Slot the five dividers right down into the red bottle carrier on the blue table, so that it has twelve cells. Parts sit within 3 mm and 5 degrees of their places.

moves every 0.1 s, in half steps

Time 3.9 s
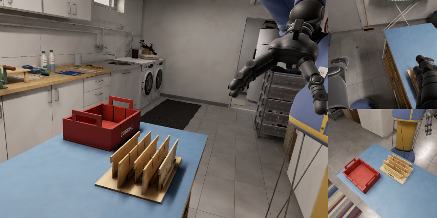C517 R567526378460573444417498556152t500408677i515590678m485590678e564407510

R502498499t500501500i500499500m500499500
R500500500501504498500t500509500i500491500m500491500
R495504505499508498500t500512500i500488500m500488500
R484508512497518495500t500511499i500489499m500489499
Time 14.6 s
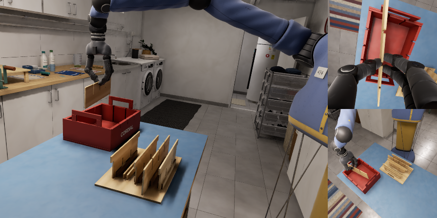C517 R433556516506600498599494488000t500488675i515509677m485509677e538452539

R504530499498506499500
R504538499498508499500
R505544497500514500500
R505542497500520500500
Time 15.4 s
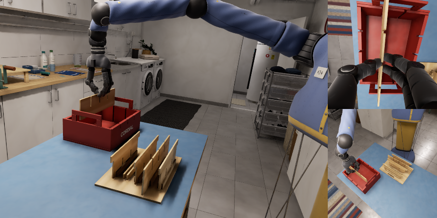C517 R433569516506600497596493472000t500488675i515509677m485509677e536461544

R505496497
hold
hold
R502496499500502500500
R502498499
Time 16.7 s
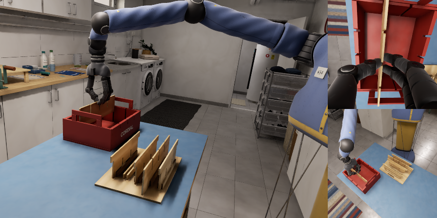C517 R433578516506600497595493471000t500488675i515509677m485509677e535468544

R505552497
R504546499
R504540499
R504530499
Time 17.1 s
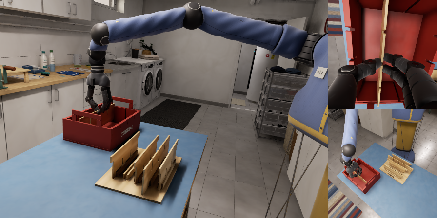C517 R433590516507600497595493471000t500488675i515509677m485509677e533474545

R505520497e492540492
R504512499
hold
hold
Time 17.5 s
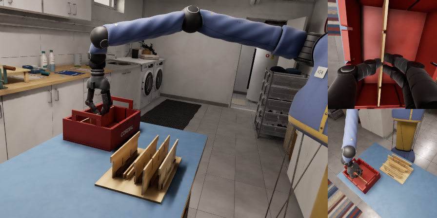C517 R433593516506600497595493471000t500488675i515509677m485509677e533478546

Rt500514494i500489495m500489495
R504498499t500505498i500496498m500496498
Rt500499500i500501500m500501500
Rt500498500i500502500m500502500
Rt500497500i500503500m500503500
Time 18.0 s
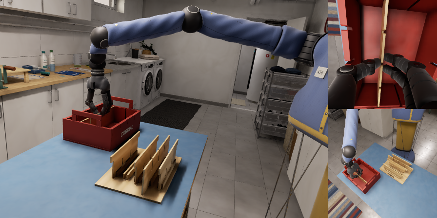C517 R433593516506600497595493471003t500485676i515511677m485511677e533478546

R504492499t500496500i500504500m500504500
R504478499t500489500i500511500m500511500
R502458499t500491501m500511501
R502428499i500508501
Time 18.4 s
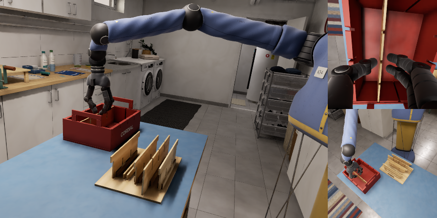C517 R433588516506600497595493471023t500476676i515521677m485521678e533475546

R508406494
R525402478
R543416456i500501500m500501500
R561448438
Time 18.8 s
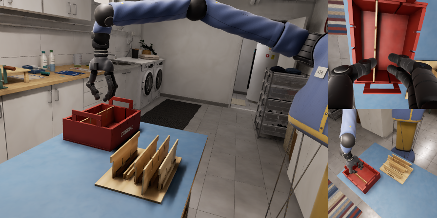C517 R439570510505600497596494471026t500475677i515523678m485523678e537463549

R573478423501498498500
R581496416501498498500
R580498414e506488508
R582498415
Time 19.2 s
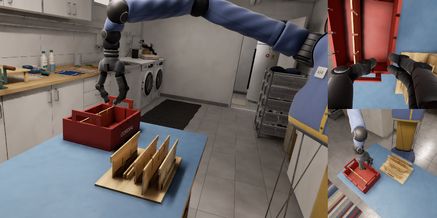C517 R454569493505600498596494472026t500475677i515524678m485524678e539458554

R582498415
R579498416500498500500
R579498416
R580496414e499484473
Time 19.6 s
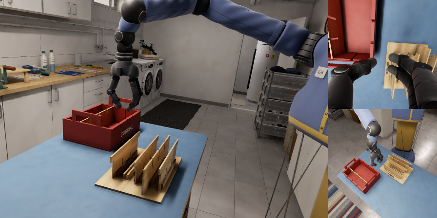C517 R470569476505600498596495473026t500475677i515524678m485524678e540456554

R579498416e502472463
R580498414499498498500e500480463
R579504418
R576512421
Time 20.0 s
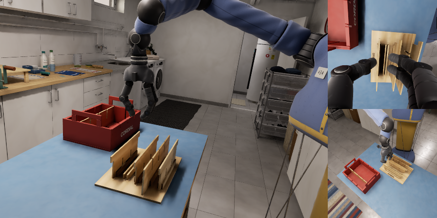C517 R486570458506600498596494474026t500475677i515524678m485524678e540451547

R572524426500498500500
R567534431
R562540432e484528458
R557546437e484530458
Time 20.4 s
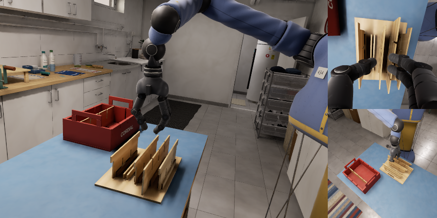C517 R499577444505600499596494474026t500475677i515524678m485524678e537455540

R555548444
R543542458
R528526473
R516512486
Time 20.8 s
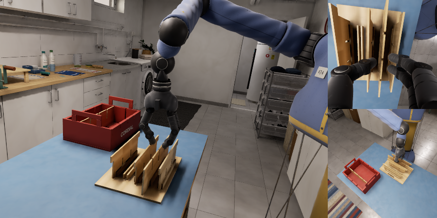C517 R506586436506600498596494474026t500475677i515524678m485524678e535461533

hold
R502498499
hold
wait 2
R501496498
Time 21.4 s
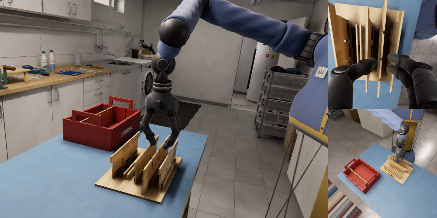C517 R507586436506600498596494474026t500475677i515524678m485524678e535461533

hold
hold
hold
R502508499t500505500i500495500m500495500
R502520499
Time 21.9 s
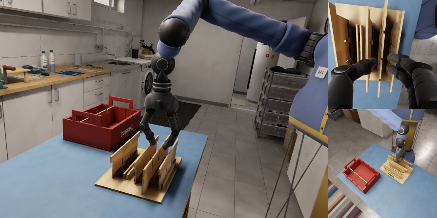C517 R506586436506600498596494474024t500476677i515523678m485523678e535462533

R502526499t500505500i500495500m500495500
R502524499501498502500t500505500i500495500m500494500
R502518499t500505500i500495500m500495500
R503512497t500505500i500495500m500494500
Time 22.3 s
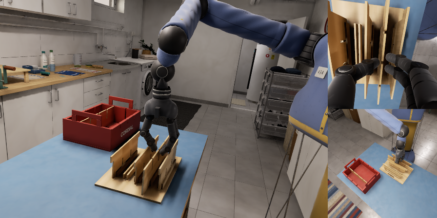C517 R506592436505600499597495475011t500483677i515516678m485516678e534465532

Rt500505500i500495500m500494500
R502502499t500505500i500495500m500494500
Rt500505500i500495500m500494500
Rt500501499i500499499m500498499
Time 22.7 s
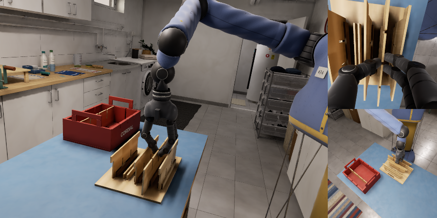C517 R506593436505600499597495475002t500487677i515512679m485511679e533466532

Rt500508496i500494497m500493497
Rt500516492i500488494m500488494
Rt500521489i500484493m500484492
Rt500520490m500484492
R502494499
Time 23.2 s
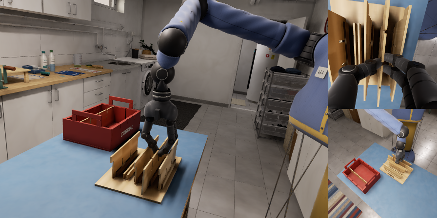C517 R506593436505600499597495475000t500489676i515511678m485510678e533466532

R502486499
R502474499
R502450499e508472502
R502426499e513454506
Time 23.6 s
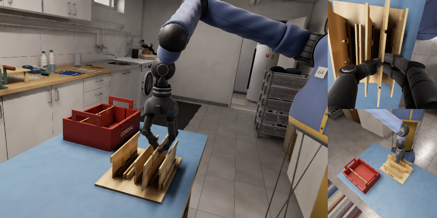C517 R506588436505600499597495475000t500489676i515510678m485509678e534462533

R501404496e517446507
R501392498e519444507
R498390501e521442508
R491394512e525438509
